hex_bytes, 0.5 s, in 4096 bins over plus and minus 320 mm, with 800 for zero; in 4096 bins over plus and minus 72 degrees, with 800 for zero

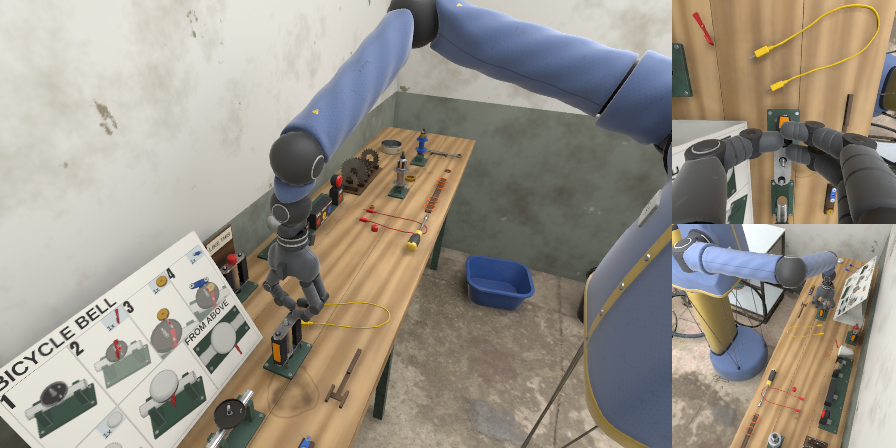R -76 622 625, 0 100 0, 89 0 -45, 0, tips 0 -12 159, 15 5 157, -15 13 161. Base. Camera 736, 1 54 84, 100 -2 0

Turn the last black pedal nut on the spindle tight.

7ED7DB8047FE7FA2D3F6B8007EF80C80081580B800810809800800800
